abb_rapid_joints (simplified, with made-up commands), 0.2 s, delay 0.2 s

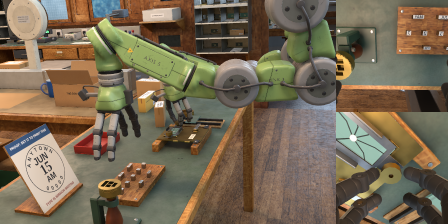R joints 1 0 50 60 94 165 145, 494 -242 65, -16 -16 -97, 71 -71 0, 28, tips 18 -22 147, 18 22 146, -18 22 147, -18 -22 146. L joints 12 -17 93 42 74 -164 152, 483 285 185, 0 0 -100, 0 -100 0, 126, tips 18 74 147, 18 -74 147, -18 -74 147, -18 74 147. Torso joints 805. Base. Camera 54 1066 535, 34 -89 -30, -94 -33 -7
T_ROB_R: MoveAbsJ [0.6,-0.2,50.1,59.8,94.2,165.1,144.8], v10, fine, tool0;
T_ROB_R: g_MoveTo 28.0;
T_ROB_R: Set_thumb [18.3,-22.0,146.6];
T_ROB_R: Set_index [18.4,21.9,146.4];
T_ROB_R: Set_middle [-18.4,21.8,146.7];
T_ROB_R: Set_ring [-18.4,-21.5,146.5];
T_ROB_L: MoveAbsJ [12.2,-16.7,93.2,41.5,74.1,-163.8,151.8], v10, fine, tool0;
T_ROB_L: g_MoveTo 126.1;
T_ROB_L: Set_thumb [18.4,74.0,146.6];
T_ROB_L: Set_index [18.4,-74.1,146.5];
T_ROB_L: Set_middle [-18.4,-74.1,146.5];
T_ROB_L: Set_ring [-18.4,74.1,146.5];
Set_torso [804.8];
Set_base [0.0,0.0,0.0];

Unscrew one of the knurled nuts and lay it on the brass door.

T_ROB_R: MoveAbsJ [0.7,-0.2,50.9,58.6,94.7,164.9,147.0], v30, fine, tool0;
T_ROB_R: g_MoveTo 27.0;
T_ROB_R: Set_thumb [18.3,-20.5,146.6];
T_ROB_R: Set_index [18.4,21.0,146.3];
T_ROB_R: Set_middle [-18.4,21.0,145.9];
T_ROB_R: Set_ring [-18.4,-20.2,146.5];
T_ROB_L: MoveAbsJ [12.2,-16.6,93.2,41.5,74.1,-163.8,151.8], v10, fine, tool0;
